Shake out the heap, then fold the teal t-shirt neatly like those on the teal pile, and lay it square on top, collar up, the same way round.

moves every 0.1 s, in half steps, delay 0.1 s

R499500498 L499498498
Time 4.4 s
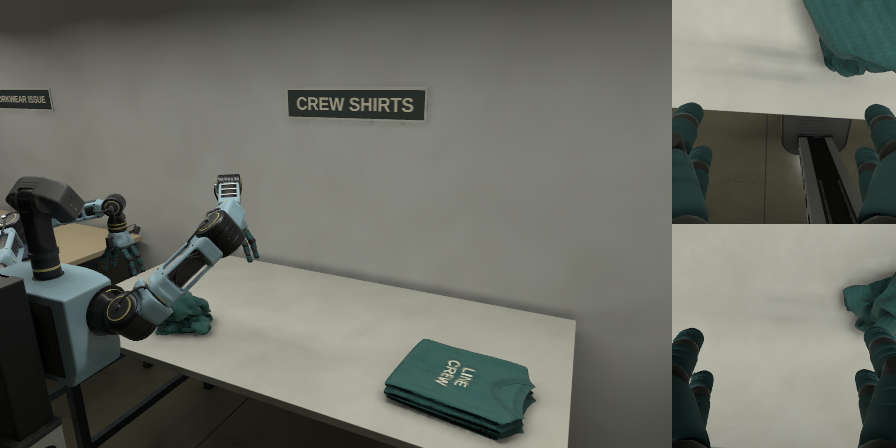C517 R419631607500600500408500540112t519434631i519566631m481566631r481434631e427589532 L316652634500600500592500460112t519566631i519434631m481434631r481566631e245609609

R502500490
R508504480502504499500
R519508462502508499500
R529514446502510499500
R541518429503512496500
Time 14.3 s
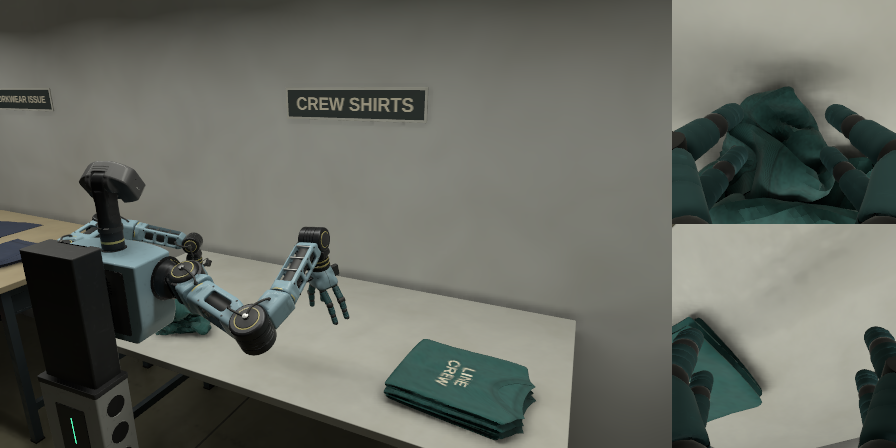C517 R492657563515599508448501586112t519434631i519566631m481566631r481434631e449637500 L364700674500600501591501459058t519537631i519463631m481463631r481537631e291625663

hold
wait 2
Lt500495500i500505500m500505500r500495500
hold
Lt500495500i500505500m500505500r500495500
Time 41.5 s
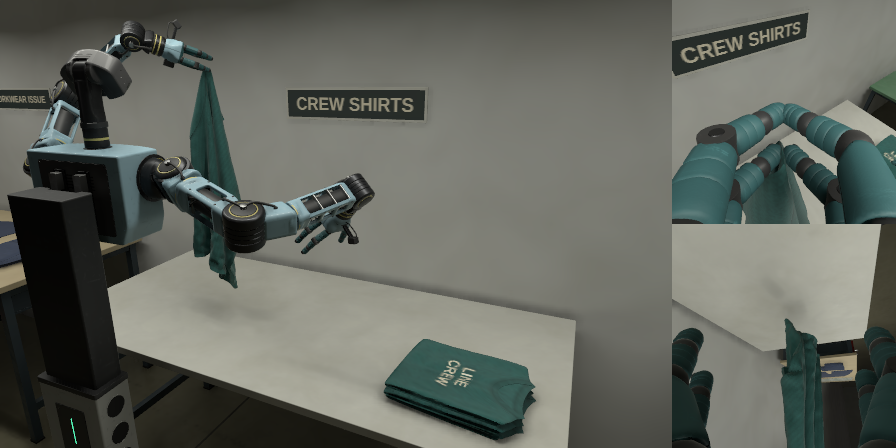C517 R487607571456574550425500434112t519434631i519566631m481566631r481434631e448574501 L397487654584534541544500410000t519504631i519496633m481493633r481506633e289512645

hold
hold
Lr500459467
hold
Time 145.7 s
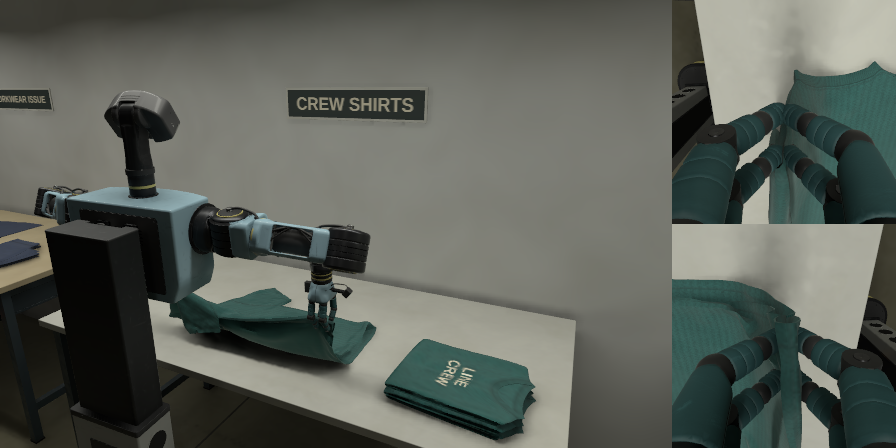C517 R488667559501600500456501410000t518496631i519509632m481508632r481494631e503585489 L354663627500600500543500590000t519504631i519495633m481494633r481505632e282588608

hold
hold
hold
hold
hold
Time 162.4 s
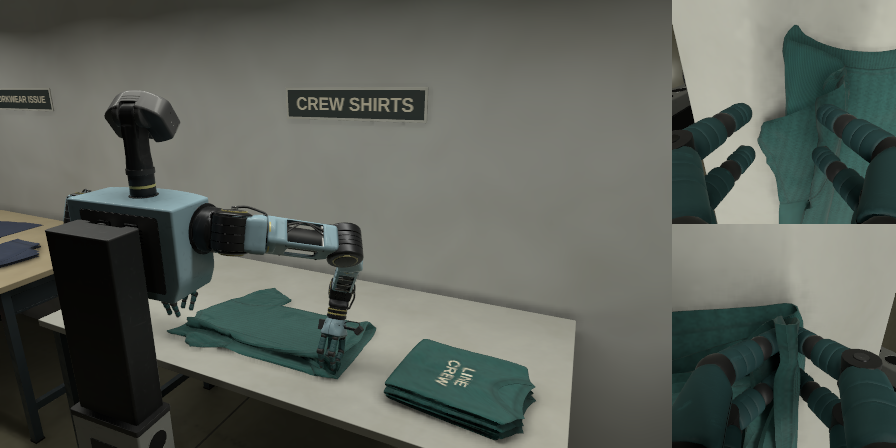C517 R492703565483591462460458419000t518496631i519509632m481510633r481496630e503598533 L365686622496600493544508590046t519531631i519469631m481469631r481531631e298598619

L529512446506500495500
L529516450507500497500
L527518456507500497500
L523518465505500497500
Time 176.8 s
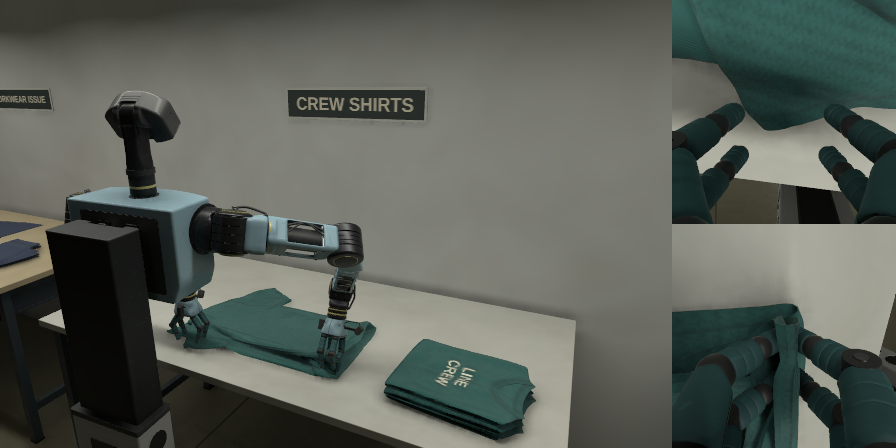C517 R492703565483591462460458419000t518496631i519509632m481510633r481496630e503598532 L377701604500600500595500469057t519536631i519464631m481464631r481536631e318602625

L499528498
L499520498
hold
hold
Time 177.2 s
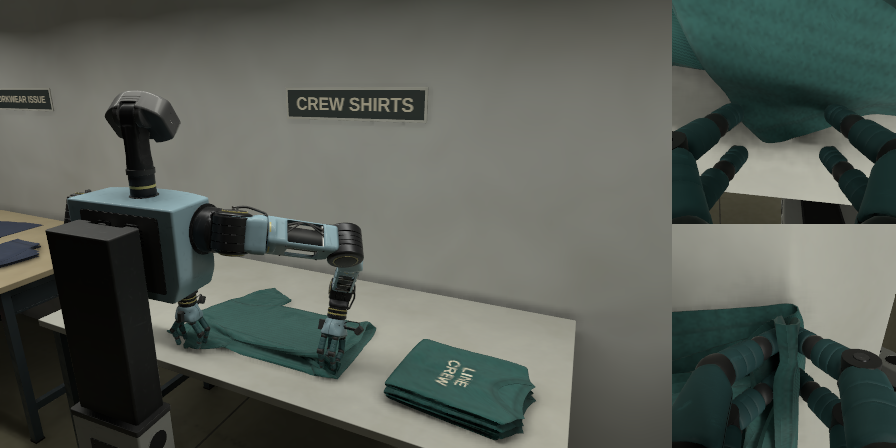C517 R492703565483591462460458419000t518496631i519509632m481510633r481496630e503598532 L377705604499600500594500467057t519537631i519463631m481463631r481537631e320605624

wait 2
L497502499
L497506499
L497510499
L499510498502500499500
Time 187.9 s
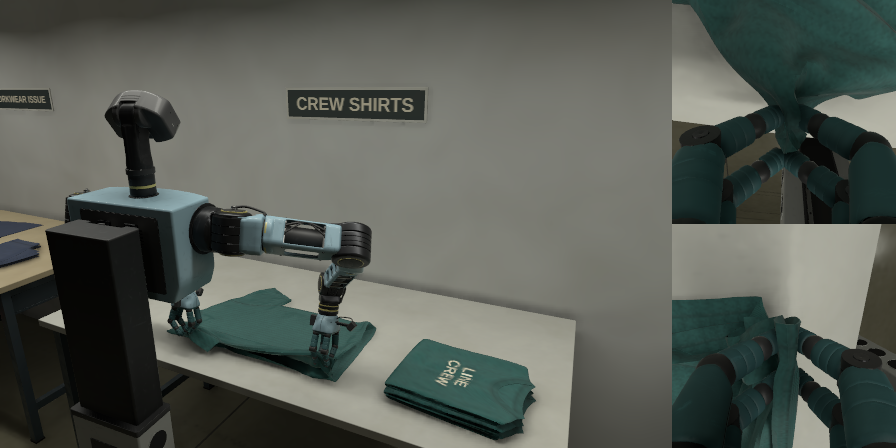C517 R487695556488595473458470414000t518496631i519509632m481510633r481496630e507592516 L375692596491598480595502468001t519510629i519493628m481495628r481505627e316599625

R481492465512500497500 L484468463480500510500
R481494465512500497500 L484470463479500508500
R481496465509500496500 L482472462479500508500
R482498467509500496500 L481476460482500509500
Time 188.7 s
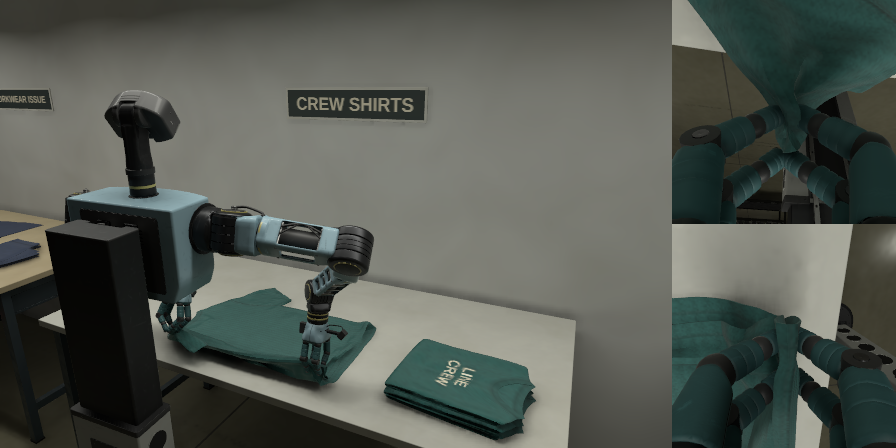C517 R482694545493598484457482411000t518497631i519509632m481510633r481496630e506590500 L369682583482590459594504467001t519510629i519493628m481495628r481505627e314598625

R483508468507500497500 L480484454487500506500e498498501
R483510468508500498500 L478486455487500506500
R483512468507502497500 L477486453487500506500
R483514470505500497500 L478488455489500505500
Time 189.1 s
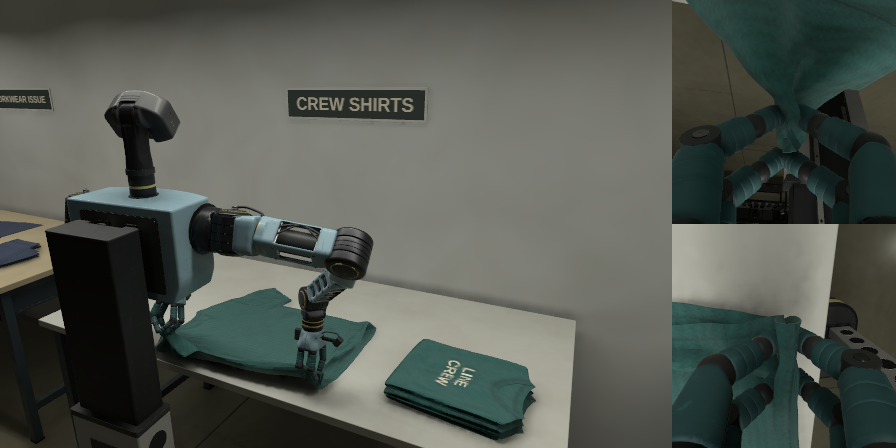C517 R479695540495599488457487411000t518497631i519509632m481510633r481496630e505589495 L366679575479586453594505467001t519510629i519493628m481495628r481505627e314598625

R485514474505500497500 L483490459490500503500
R488510479 L484494468492500502500
R490508485504500498500 L489496477495500503500
L492498484496500502500
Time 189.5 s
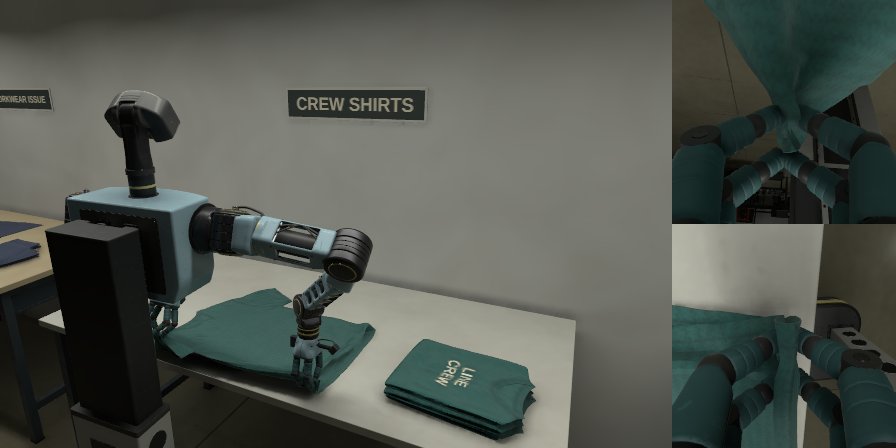C517 R477698535496600491457490410000t518497631i519509632m481510633r481496630e504589492 L363678568478583448594504467001t519510629i519493628m481495628r481505627e312599624

R497502495
hold
hold
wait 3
L499496503498500501500
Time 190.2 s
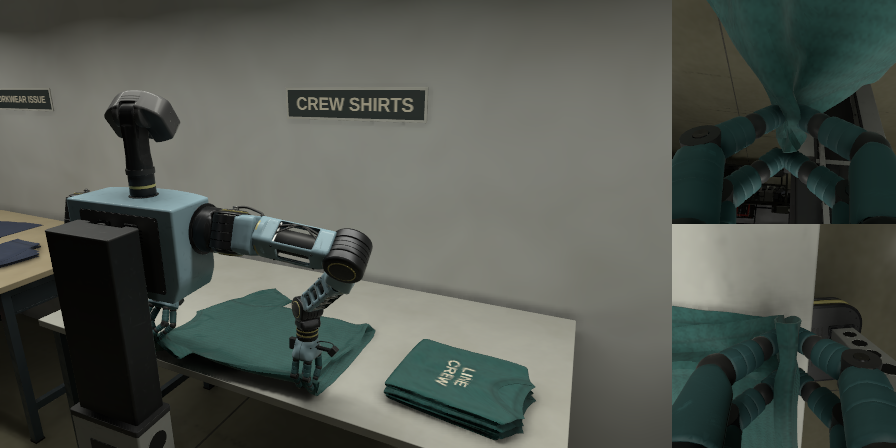C517 R477698535497600492457491410000t518497631i519509632m481510633r481496630e504589492 L363677567477582447594505467001t519510629i519493628m481495628r481505627e313600624

R500496500498500501500 L502490508
R501494502495502503500 L504482513496502502500
R501492502493502503500 L507476519494502501500
R500492504491502504500 L507470523492504502500
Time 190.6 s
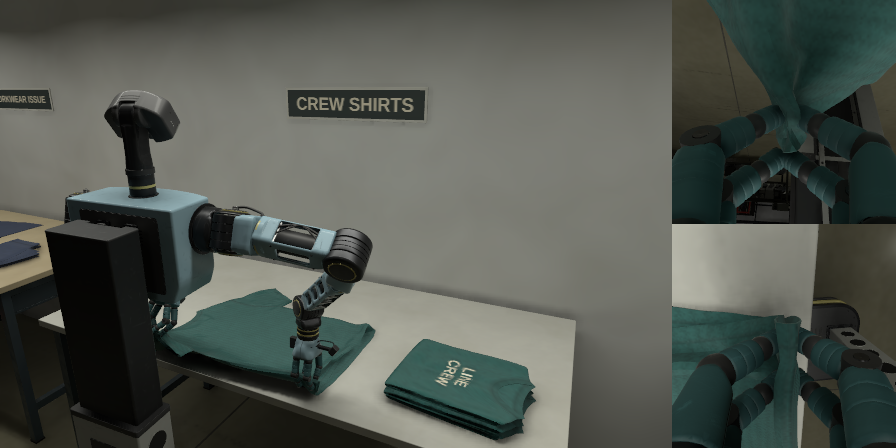C517 R477698535496599490456489411000t518497631i519509632m481510633r481496630e504589492 L364675568476581446594505466001t519510629i519493628m481495628r481505627e312599624

R500492504491502504500 L509466527492504502500
R500492504491502504500 L509466527492504502500
R502492504491502504500 L509470522494502501500
R501494502493500503500 L506476517494502501500
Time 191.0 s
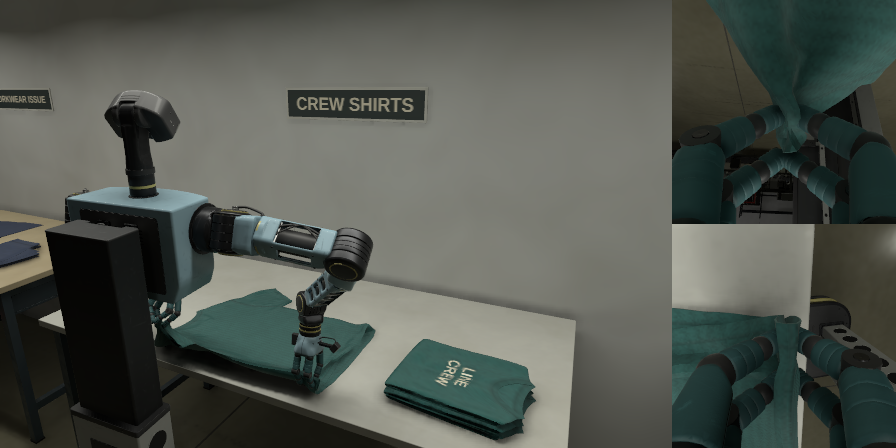C517 R477697536493599485456483412000t518497631i519509632m481510633r481496630e505590494 L365670573475578443593504464001t519510629i519493628m481495628r481505627e312596625

R500496500495500503500 L503482512
hold
hold
hold
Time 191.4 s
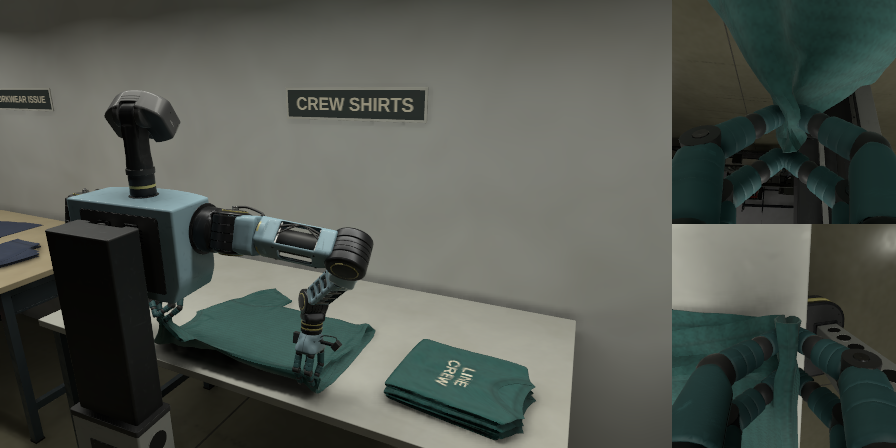C517 R478696536491598482456480413000t518497631i519509632m481510633r481496630e505590495 L366667575474577441593503463001t519510629i519493628m481495628r481505627e312595625

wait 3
L497500499
hold
hold
B504500500
B514500500
B527500500
B538500500
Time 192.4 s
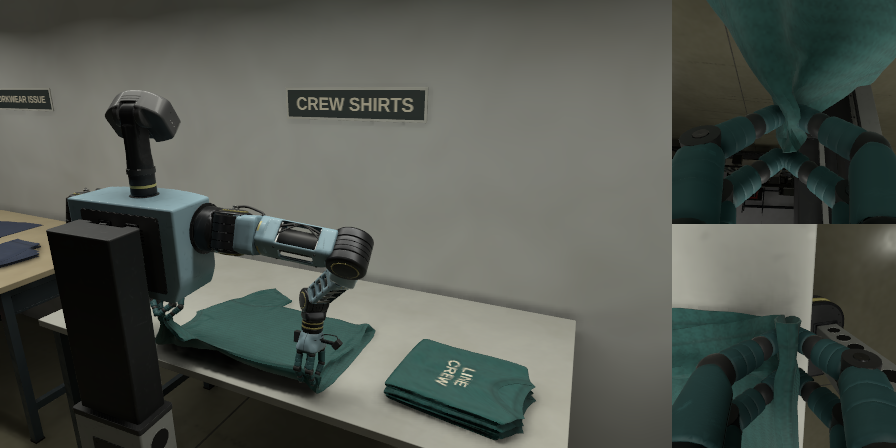C517 R479696538492598482456480413000t518497631i519509632m481510633r481496630e506590497 L367667578474577442593503463001t519510629i519493628m481495628r481505627e313595627

B544500500
B543500500
B535500501
B522500501
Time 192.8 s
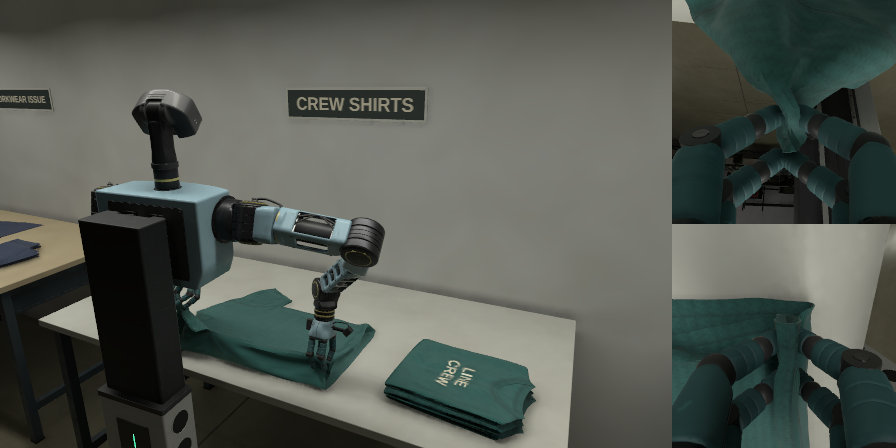C517 R487696556491598481456479413000t518497631i519509632m481510633r481496630e513590513 L375667596474576441593503463001t519510629i519493628m481495628r481505627e320595643

hold
hold
hold
hold
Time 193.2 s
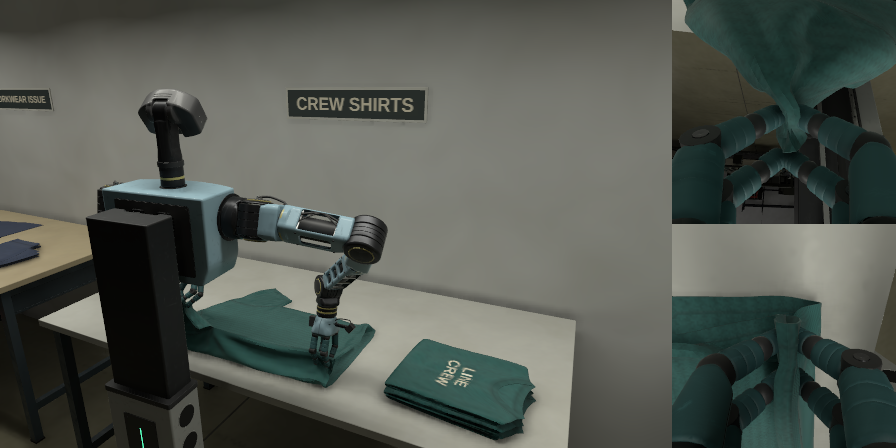C517 R487696558492598482456480413000t518497631i519509632m481510633r481496630e515590517 L376667597474577441593503463001t519510629i519493628m481495628r481505627e322595648

R502500508
hold
hold
hold
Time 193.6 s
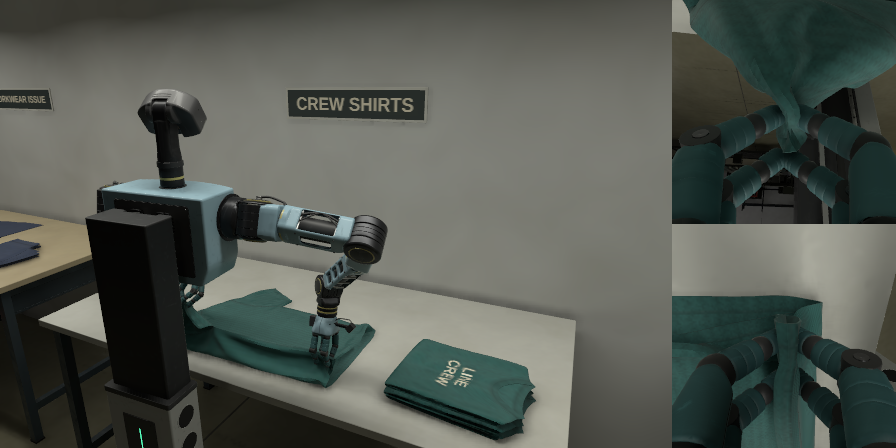C517 R488696559491598481456479413000t518497631i519509632m481510633r481496630e515590518 L376667599474576441593503463001t519510629i519493628m481495628r481505627e322595648

hold
hold
hold
hold
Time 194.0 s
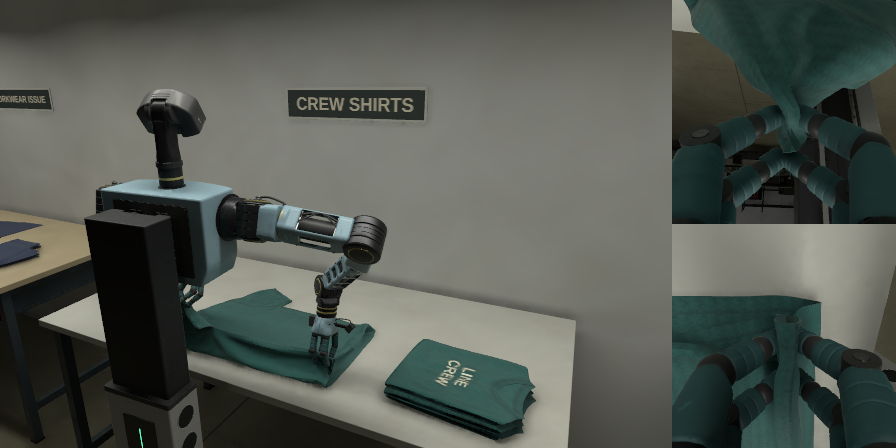C517 R487696559491598482456480413000t518497631i519509632m481510633r481496630e515590518 L376667598474577441593503463001t519510629i519493628m481495628r481505627e322595648

hold
hold
L502500504
R499500498498500501500 L505500511
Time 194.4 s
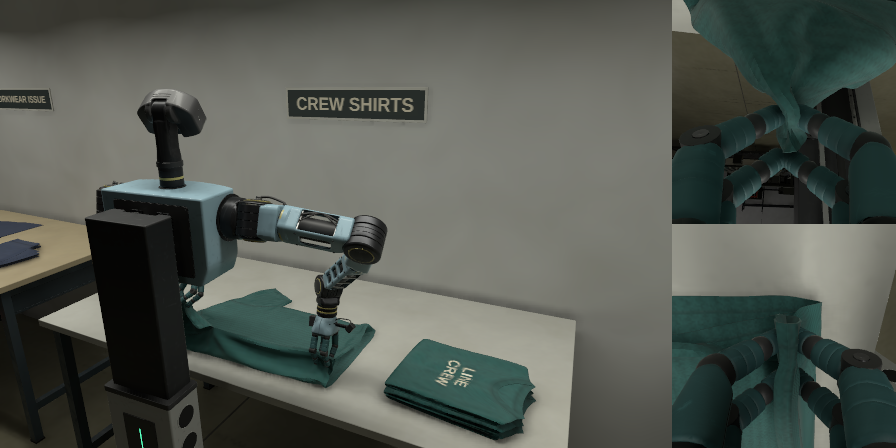C517 R488696559491598482456480413000t518497631i519509632m481510633r481496630e515590518 L376667598474577441593503463001t519510629i519493628m481495628r481505627e322595648

R500500500495500503500 L510500522499502498500
R500500500493502503500 L515500531
R500502500490502503500 L520502537499502498500
R500502500488502503500 L524502542501502497500
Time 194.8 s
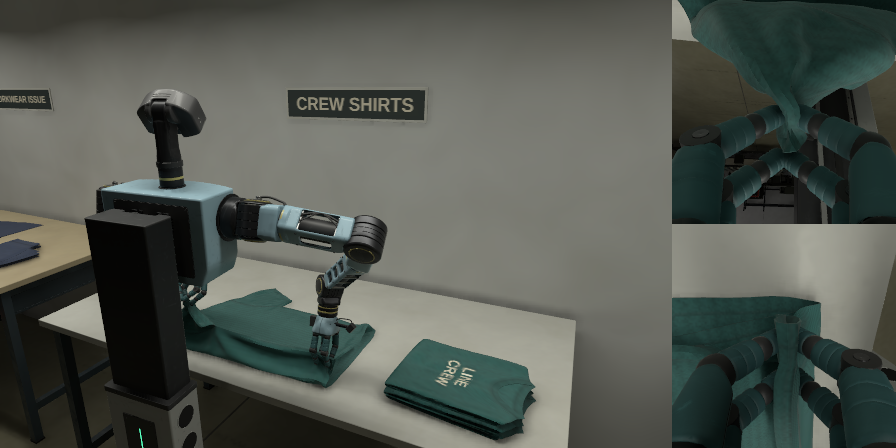C517 R488696559490597479456476413000t518497631i519509632m481510633r481496630e515590519 L378667602474576441593503463001t519510629i519494628m481495628r481505627e323595648

R502502499488500503500 L525504543501502497500
R502502499489502505500 L524504544499502498500
R500504500489502505500 L524506544499504498500
R500504500488502503500 L523506542
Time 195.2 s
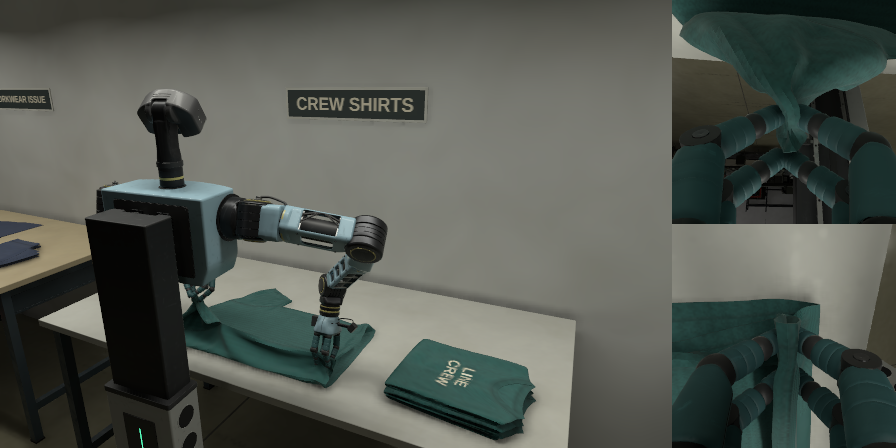C517 R488697559488595473456470415000t518497631i519509632m481510633r481496630e516591523 L382668609474576441592502462001t519510629i519494628m481495628r481505627e327595649

R501504502488500503500 L522508541501504497500
R501504502488500503500 L521508539
R501504502489500505500e501514520 L520512537500502496500
R498504501489500505500 L517516536500502496500
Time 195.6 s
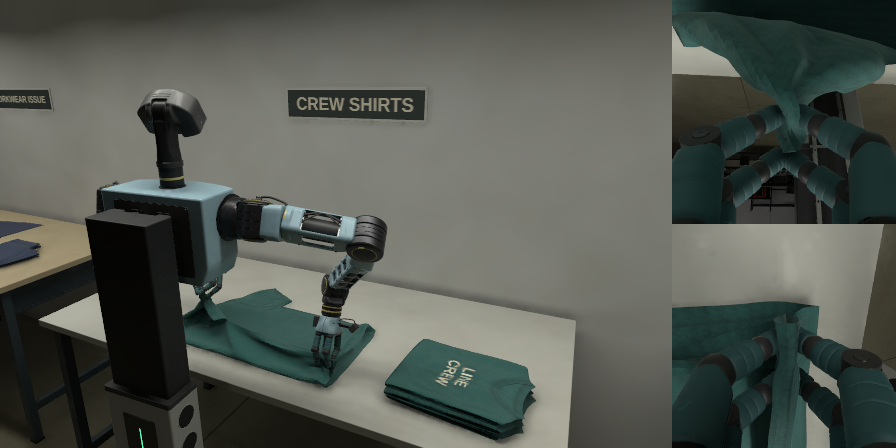C517 R489698559485593466456463418000t518497631i519509632m481510633r481496630e516592527 L387669617473576441591501459001t519510629i519494628m481495628r481505627e331596650

R500504500489502505500 L517522536502504495500
R500504500489500505500 L517528534
R501506502489500505500 L517534534503502496500
R501506502488500503500 L516538532503502496500
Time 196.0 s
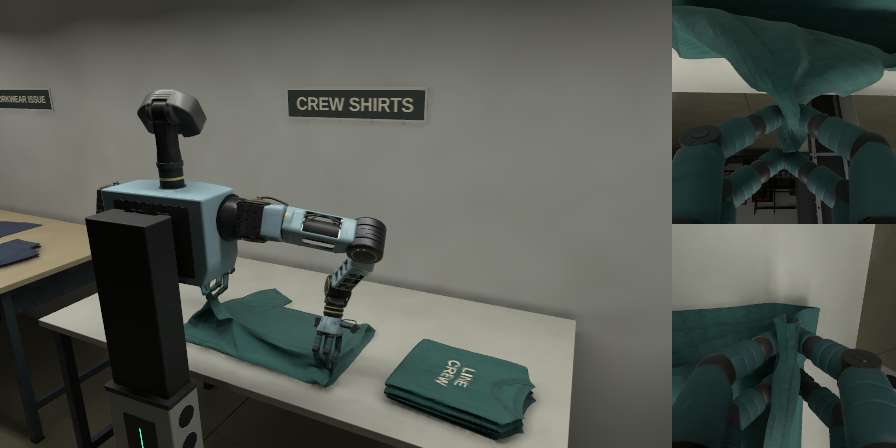C517 R489699559482590460457456421000t518497631i519509632m481510633r481496630e516594530 L390673624474577442591499458001t519510629i519494628m481495628r481505627e335598650

R499506503487500504500 L516540532503502496500
R499506503489500505500 L515542531503504496500
R501506502489500505500 L514542529
R501506502489500505500m500457467 L512542525503502496500
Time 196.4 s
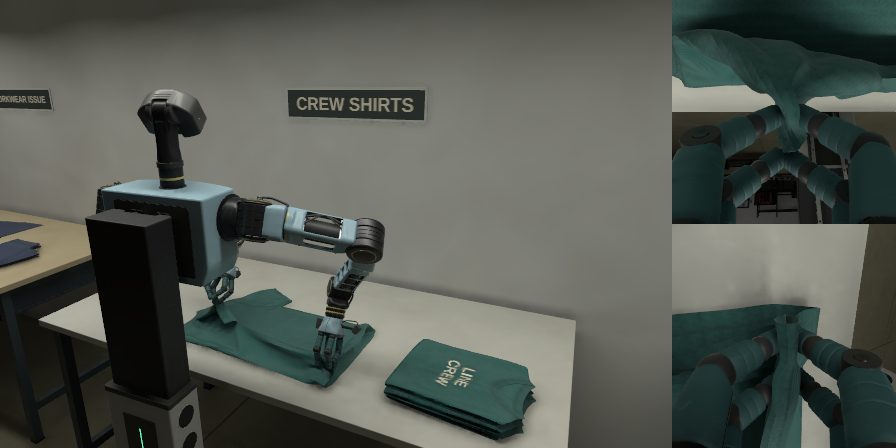C517 R489700560479586453459449424000t518497631i519509632m481510633r481497630e516596535 L393681630474578443590497456001t519510629i519494628m481495628r481505627e340602649

R501506502488500503500 L511542523505502496500
R499508503488500503500 L510542522505502496500
R499508503489500505500 L510544520505502496500
R498508501489500505500 L510544520
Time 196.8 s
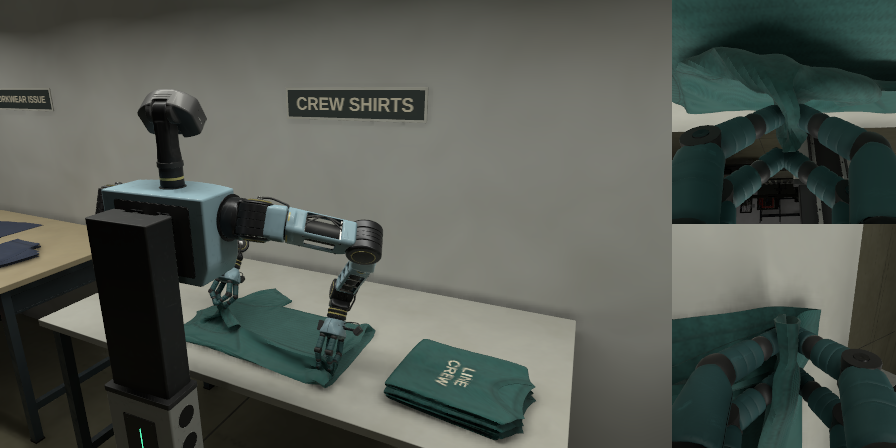C517 R490701560477582448460444428000t518497631i519509632m481510633r481497630e516599539 L396687634475579444589497455001t519510629i519494628m481495628r481505627e345606648

R500508500489500505500 L508542516505502497500
R500508500491500504500 L506538513
R498506501493500503500 L504530509
R498504501 L503522505503500496500
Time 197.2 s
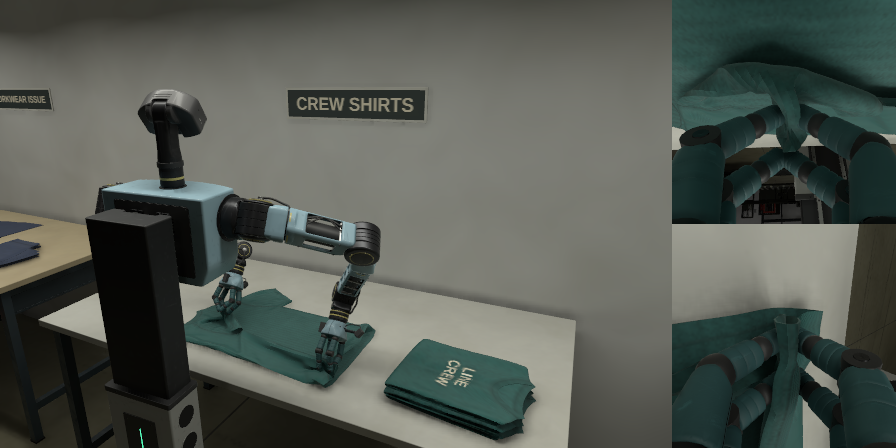C517 R490703560474578443462437432000t518497631i519509632m481510633r481497630e515601543 L397696637475580446589496454001t519510629i519494628m481495628r481505627e350610646

L499512503
hold
hold
hold
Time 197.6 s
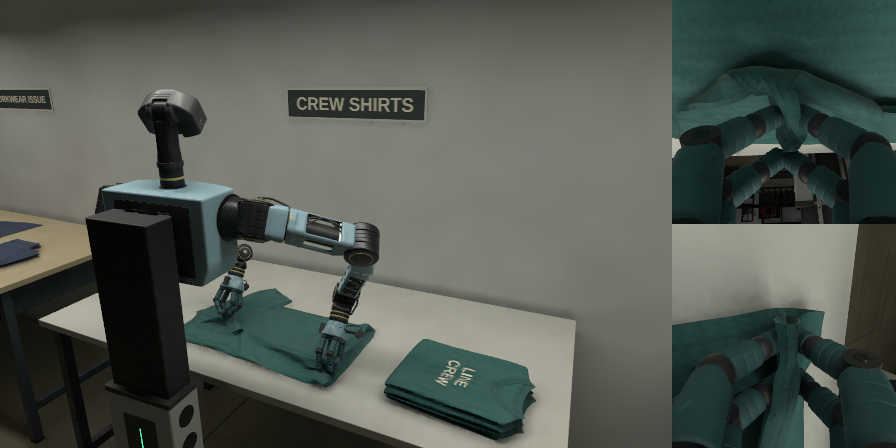C517 R490703560474577442463436433000t518497631i519509632m481510633r481497630e514602544 L398698638476581446589496454001t519510629i519494628m481495628r481505627e351611645

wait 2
L496492495
L493486490498500501500
L488474484497498504500e489482510
L483466475
